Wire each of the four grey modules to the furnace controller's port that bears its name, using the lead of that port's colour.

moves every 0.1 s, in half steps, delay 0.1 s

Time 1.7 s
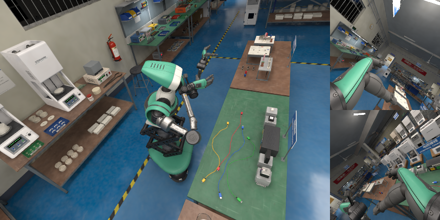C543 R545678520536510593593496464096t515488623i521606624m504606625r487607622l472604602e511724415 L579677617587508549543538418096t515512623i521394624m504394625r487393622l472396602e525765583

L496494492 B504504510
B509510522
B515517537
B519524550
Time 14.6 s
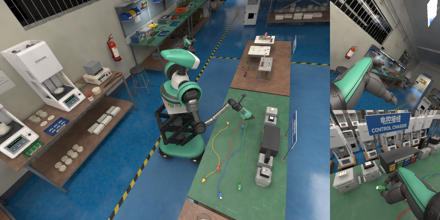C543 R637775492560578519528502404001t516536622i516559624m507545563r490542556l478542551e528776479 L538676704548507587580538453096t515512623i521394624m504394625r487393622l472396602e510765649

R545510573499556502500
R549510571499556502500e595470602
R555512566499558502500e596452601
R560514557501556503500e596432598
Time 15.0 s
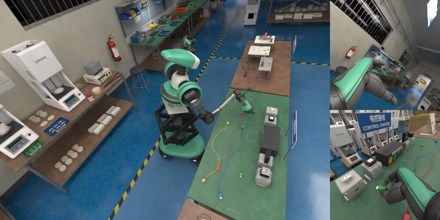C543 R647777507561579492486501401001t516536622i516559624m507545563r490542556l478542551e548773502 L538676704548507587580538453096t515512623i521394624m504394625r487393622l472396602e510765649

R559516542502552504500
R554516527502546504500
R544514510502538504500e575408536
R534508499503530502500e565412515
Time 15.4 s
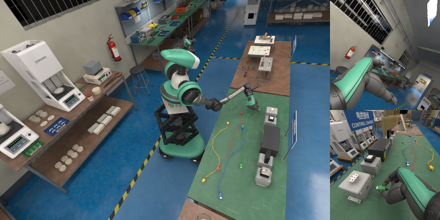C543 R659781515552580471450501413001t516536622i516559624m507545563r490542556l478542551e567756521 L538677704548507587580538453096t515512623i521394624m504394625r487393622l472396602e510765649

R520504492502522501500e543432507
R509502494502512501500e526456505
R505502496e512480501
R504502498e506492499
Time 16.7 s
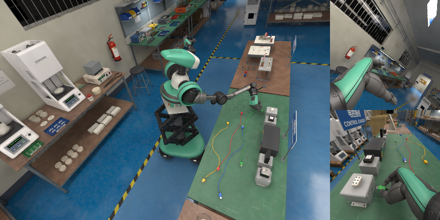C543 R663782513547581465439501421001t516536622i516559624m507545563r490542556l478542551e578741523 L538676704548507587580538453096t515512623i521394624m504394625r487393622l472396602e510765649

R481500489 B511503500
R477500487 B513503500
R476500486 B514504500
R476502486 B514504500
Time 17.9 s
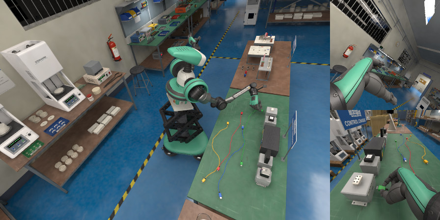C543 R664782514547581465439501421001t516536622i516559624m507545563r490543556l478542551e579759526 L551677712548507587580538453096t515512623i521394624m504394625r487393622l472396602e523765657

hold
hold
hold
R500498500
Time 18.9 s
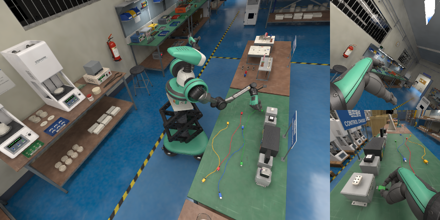C543 R664783513547581464438501422001t516536622i516559624m507545563r490543556l478542551e579758526 L551676712548507587580538453096t515512623i521394624m504394625r487393622l472396602e522765657

R512502493
R509500494
R508498496
R508498496
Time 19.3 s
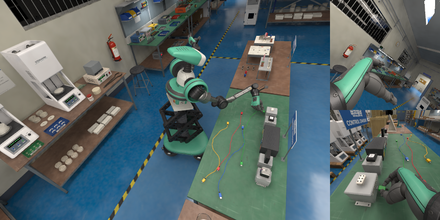C543 R667784512547580463438500422001t515536622i516559624m507545563r490543556l478542551e581756526 L551676712548507587580538453096t515512623i521394624m504394625r487393622l472396602e522765657

R509500497
hold
R507500497
hold
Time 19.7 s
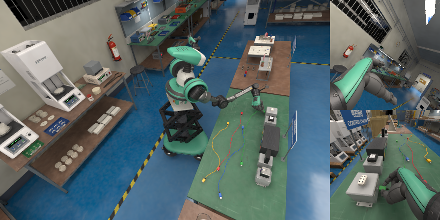C543 R668783512547580463437500422001t514537622i516560624m507545563r490543556l478542551e582755526 L550676712548507587580538453096t515512623i521394624m504394625r487393622l472396602e522765657

hold
R513502494t507533483i509461476
R520502492
R522502493499500497500
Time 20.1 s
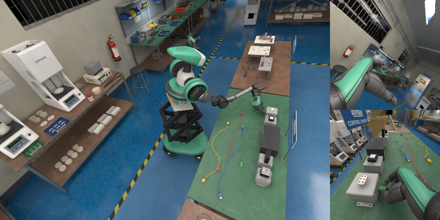C543 R668783511547580463437500422000t513537622i516560624m507545563r490543556l478542551e583755526 L550676712548507587580538453096t515512623i521394624m504394625r487393622l472396602e522765657

R520504492
R519504493
R519504493t507533481i508461477
R517504492
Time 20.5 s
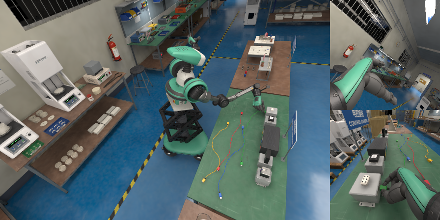C543 R670783511547580462437500422000t512539621i515562624m507545563r490543556l478542551e584752526 L550676712548507587580538453096t515512623i521394624m504394625r487393622l472396602e522765657

hold
hold
hold
R508502496
R503502499
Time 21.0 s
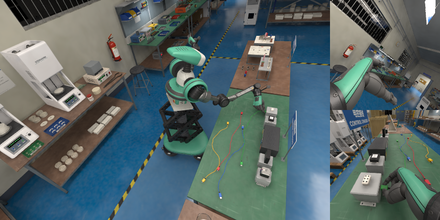C543 R671783511547580462437500423000t510541620i515563624m507545563r490543556l478542551e585752526 L550677712548507587580538453096t515512623i521394624m504394625r487393622l472396602e522765657

R499502502
R498500503
R499500502
R499500502500498500500
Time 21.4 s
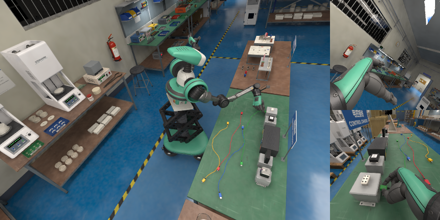C543 R670783511547580462437501422000t512540621i516563625m507545563r490543556l478542551e584753526 L551676712548507587580538453096t515512623i521394624m504394625r487393622l472396602e523765657

hold
hold
R500500500t503517493i503478492
R503498499t499500500i500499500
R502498501t500499500i500501500
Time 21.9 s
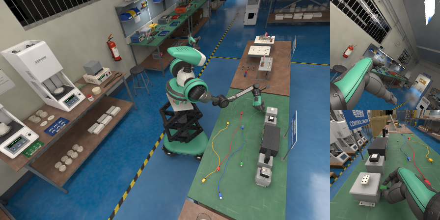C543 R670783511548580463438501422000t512539621i516563625m507545563r490543556l478542551e583754526 L551676712548507587580538453096t515512623i521394624m504394625r487393622l472396602e523765657

R499496502t500499500i500501500
R488484507t501498500i501501500
R478468514498498499500t500498500i500501500
R474450528496494495500t501490502i500506500m500499504r500498503l500499503
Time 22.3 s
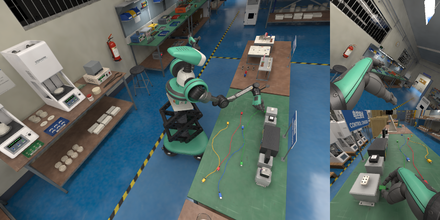C543 R668781512548580463438501422003t512537621i516566625m507545563r490543556l478542551e583754526 L551676712548507587580538453096t515512623i521394624m504394625r487393622l472396602e522765657

R475440541493488493500t502489502i499505500m500498507r500499503e476518522
R487442556492482490500t502490502i499502500m500498507r500498506l501498506e481510525
R500448568490480486500m500500506r500500504l500499503e492502516
R510456567488478485500t501497501m500501504r500500502l500500503e503496502
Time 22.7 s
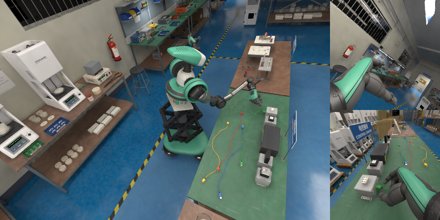C543 R665769523557575465447501415016t514526624i515570625m507542570r490541561l478540556e578758530 L551676712548507587580538453096t515512623i521394624m504394625r487393622l472396602e522765657

R511468558490480486500m500500502r500500502l500500502e509496494
R508476542495486489500m500500502e508494496
R502482526498492496500r500500502
R500488514r500500502l501500501
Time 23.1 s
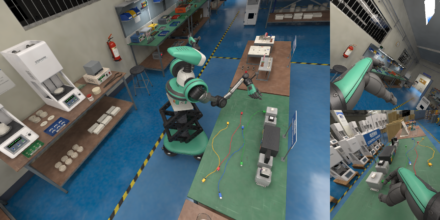C543 R668762534567567468458500409018t515524624i515570625m507543573r490541564l478540558e579757529 L551676712548507587580538453096t515512623i521394624m504394625r487393622l472396602e522765657

R499496504
Rr500499501
Rr500499501l500499501
hold
B497505500
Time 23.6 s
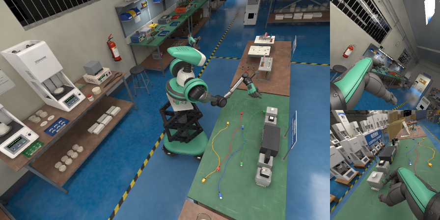C543 R668761535567567469458500409018t515524624i515570625m507543574r490540566l478539559e580756530 L551676712548507587580538453096t515512623i521394624m504394625r487393622l472396602e522765657

B492515501
Rl501500500 B486525501
B482533501
B479538501
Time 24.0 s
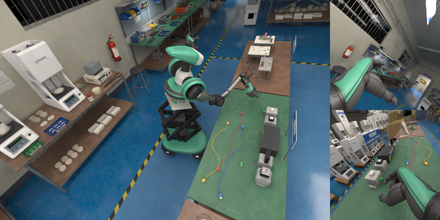C543 R662761541567567469459500409018t515524624i515570625m507543574r490540566l479539560e575756535 L545676717548507588580538453096t515512623i521394624m504394625r487393622l472396602e518765661

B478540502
B478539502
B480536501
B484530501
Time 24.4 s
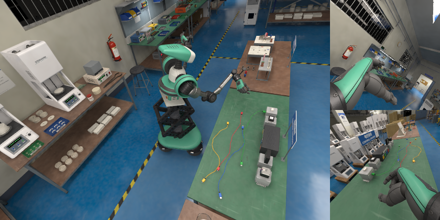C543 R650761555567567469459500409018t515524624i515570625m507543574r490540566l479539560e562756549 L532677731547507588580538454096t515512623i521394624m504394625r487393622l472396602e504765675

B488522501
B493512500
hold
hold
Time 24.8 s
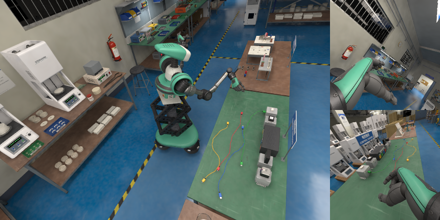C543 R641761563568567469459499409018t515524624i515570625m507543574r490540566l479539560e554756557 L523677739547507588580538453096t515512623i521394624m504394625r487393622l472396602e495765683

hold
hold
hold
hold
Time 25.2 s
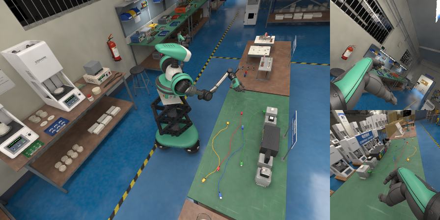C543 R642761563567567469459500409018t515524624i515570625m507543574r490540566l479539560e554756557 L524677738547507588580538454096t515512623i521394624m504394625r487393622l472396602e496765683

hold
hold
R493500478500492500500
R484502456499482497500
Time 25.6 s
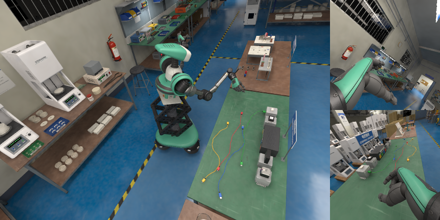C543 R642761563567567469459500409018t515524624i515570625m507543574r490540566l479539560e554756557 L524676738547507588580538454096t515512623i521394624m504394625r487393622l472396602e496765683

R478506432499472497500
R475506416498464496500
R469508400499458494500
R465510387501454496500e408542361
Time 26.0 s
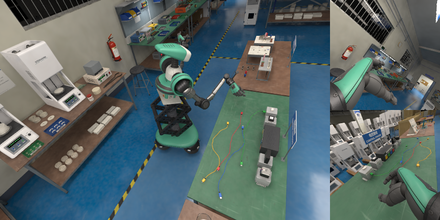C543 R637762547574565486482500402018t515524624i515570625m507543574r490540566l479539560e545767541 L524676738547507588580538454096t515512623i521394624m504394625r487393622l472396602e496765683

R462508381501450496500
R463508379499450497500
R463510379499450497500
R465512380501450498500
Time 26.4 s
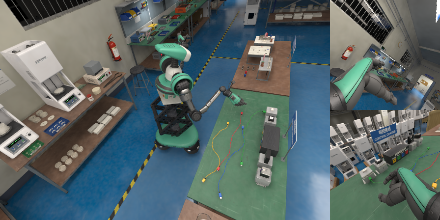C543 R630764525576564511514500401018t515524624i515570625m507543574r490540566l479539560e523773512 L524676738547507588580538454096t515512623i521394624m504394625r487393622l472396602e495765683

R464514382500450500500
R465516380499450502500
R467518384498452503500
R469518388498454503500
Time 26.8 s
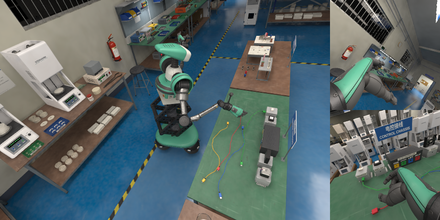C543 R623767501566564539550500414018t515524624i515570625m507543574r490540566l479539560e498763490 L524676738547507588580538454096t515512623i521394624m504394625r487393622l472396602e495765683

R473520397498456503500
R477520405497460505500e489440459
R479524413495460504500e512476482
R482530426495458504500e530494491
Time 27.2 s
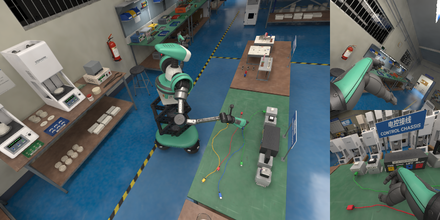C543 R616772477546568558578500438018t515524624i515570625m507543574r490540566l479539560e490745476 L524676738547507588580538454096t515512623i521394624m504394625r487393622l472396602e495765683

R486532442493460503500
R490532464493466503500
R495530482496474502500
R499522494497484501500
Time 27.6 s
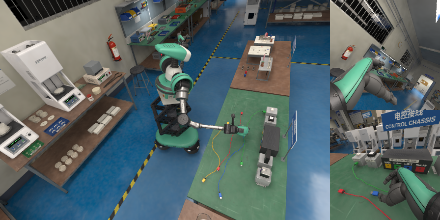C543 R612779466527570565592500461018t515524624i515570625m507543574r490540566l479539560e498745475 L524676738547507588580538454096t515512623i521394624m504394625r487393622l472396602e495765683

R500512500497492501500
hold
hold
R504506512
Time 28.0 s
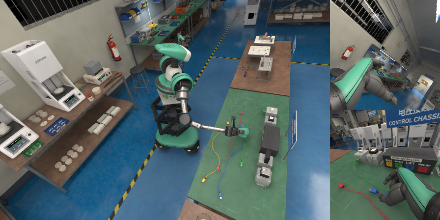C543 R612781466524571566594500466018t515524624i515570625m507543574r490540566l479539560e501745475 L524676738547507588580538454096t515512623i521394624m504394625r487393622l472396602e496765683

R508512524
R509516530500498500500
R509518530
R507522526500498500500
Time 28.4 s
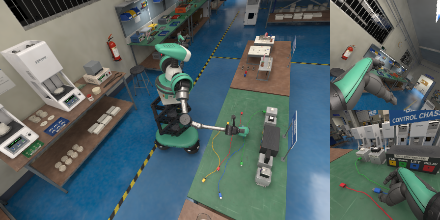C543 R614783470523571566594500467018t515524624i515570625m507543574r490540566l479539560e501746475 L524676738547507588580538454096t515512623i521394624m504394625r487393622l472396602e496765683

R507522519500498500500
R506520513500498500500
R503516509500498500500t501503500i500497500
R499510504t501505500i500495500
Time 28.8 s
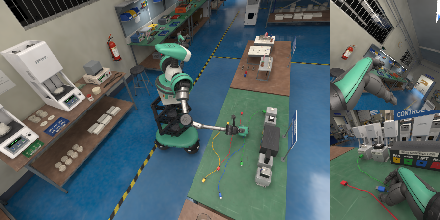C543 R615788475522571567595500468018t515524624i515570625m507543574r490540566l479539560e502748477 L524676738547507588580538454096t515512623i521394624m504394625r487393622l472396602e496765683

R499506502t500502500i500498500
Rt501510498i501490498m500501499r500500499l500500499
R500504500499498502500t500501500i500497500m500501500r501500500l500501500
Rt500506498i500492498r500500499
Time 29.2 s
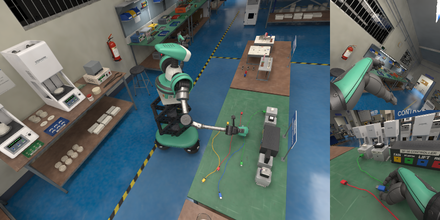C543 R615789475522571567595500469008t516531624i516564625m507543573r490540566l479539559e503749477 L524676738547507588580538454096t515512623i521394624m504394625r487393622l472396602e495765683

Rt501518494i502481493m500500498r500501498l500500498
Rt500501501i500497501m500500501r500500501l500499500
Rt500502500i501496499m500500501r500500501
Rt502521492i504479491m500500499r500500499l500500499
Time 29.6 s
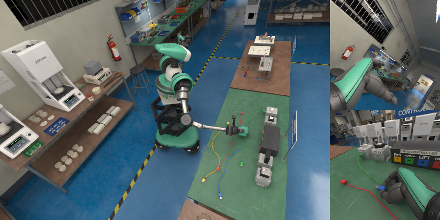C543 R615789475521572566595500469004t515533624i516560625m507544573r490540565l479539559e503748477 L524676738547507588580538454096t515512623i521394624m504394625r487393622l472396602e495765683

Rt505538480i508464479m500500497r500500497l501500497
Rt505540478i507461477m500500497l501501497
Rm500500497r500500497l501501497
Ri508462477m500500497r500500497
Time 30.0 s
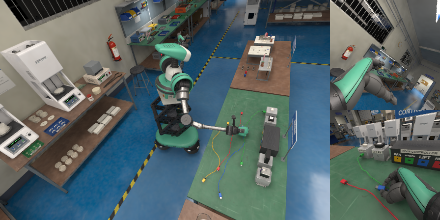C543 R615789475521572566595500470001t515536623i516559624m507544571r490540563l479539556e503748477 L524676739547507588580538454096t515512623i521394624m504394625r487393622l472396602e495765683

Ri508461476m500500497r500500497l500500498
Rt506539478i508460476m500500497r500500497l500500498
R500500500500502500500
R498494499501510498500m500500497r499501498l500501498e483494496
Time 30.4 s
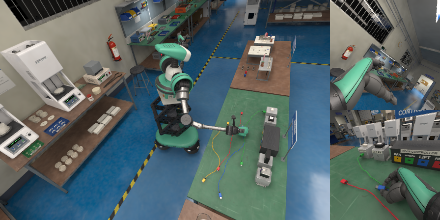C543 R615789475521572566595500469000t515537623i516560624m507544567r491540559l479540553e503748477 L524676739547507588580538454096t515512623i521394624m504394625r487393622l472396602e495765683

R498488499503520499500
R497478498504530501500i509459475m500500497r500501498
R494468494506540499500
R492464487507548497500m500501498r500501499l500501499
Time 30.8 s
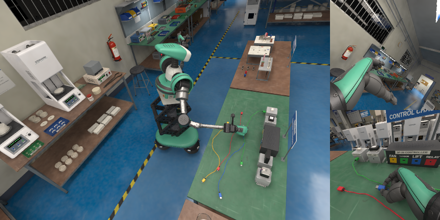C543 R615786475533570563588501453000t515538623i516561625m507544564r490541557l478541552e498747476 L524676738547507588580538454096t515512623i521394624m504394625r487393622l472396602e496765683

R491462482505552496500e453490502
R493468474505554496500e465520520
R495476465506556494500r500501499
R497486457505556496500
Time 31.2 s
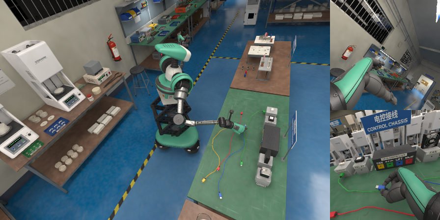C543 R614779469556567548564501423000t515538623i516561625m507545562r490542556l478542551e488746477 L524676738547507588580538454096t515512623i521394624m504394625r487393622l472396602e496765683

R500494457504556498500
R505502457503556499500
R506508458502558501500e545558552
R511512459501558503500
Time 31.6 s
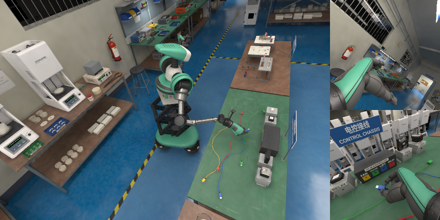C543 R615778459573565522527502404000t515538623i516561625m507545562r490543556l478542551e490760489 L524676738547507588580538454096t515512623i521394624m504394625r487393622l472396602e496765683

R516512462501556503500
R520514463502556504500
R523518465501556506500e589516529
R529518467501554506500e594502522
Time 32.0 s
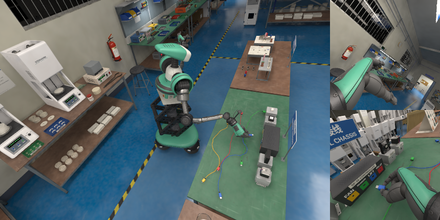C543 R618781449575566492486504401000t515538623i516561625m507545562r490543556l478542551e504769498 L524676738547507588580538454096t515512623i521394624m504394625r487393622l472396602e496765683

R533516469501550506500e596492519
R529512478502540504500e584488515
R524508485502532504500
R517502492501520503500
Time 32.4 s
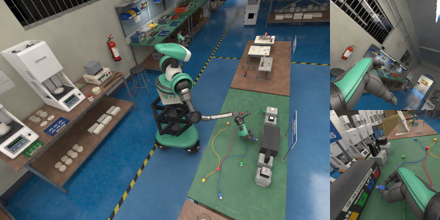C543 R624784443566568469454504411000t515538623i516561625m507545562r490543556l478542551e522768502 L524677738547507588580538454096t515512623i521394624m504394625r487393622l472396602e495765683

R509500497501512503500
R504502498
R502500497
hold
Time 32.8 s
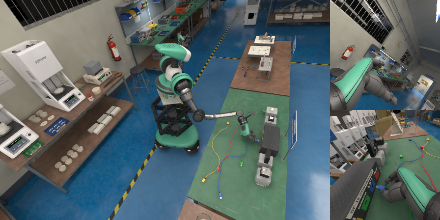C543 R626784442562569464447503415000t515538623i516561625m507545562r490543556l478542551e530766504 L524676738547507588580538454096t515512623i521394624m504394625r487393622l472396602e496765683

hold
hold
R506494499496500499500
R511488495492500502500
R511490495
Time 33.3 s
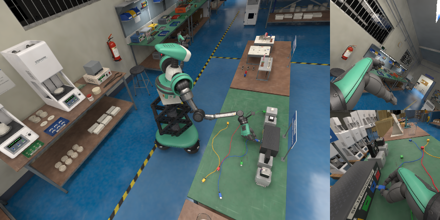C543 R627784441562569462447502415000t515538623i516561625m507545562r490543556l478542551e530766504 L524676738547507588580538454096t515512623i521394624m504394625r487393622l472396602e496765683

R511496495
R508500496
R508498496
R509498497
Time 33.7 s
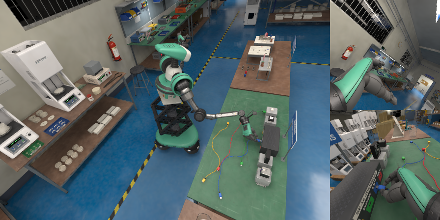C543 R629783440561569461447500415000t515538623i516561625m507545562r490543556l478542551e533765503 L524676738547507588580538454096t515512623i521394624m504394625r487393622l472396602e496765683

R511498498
hold
hold
hold
R508502498
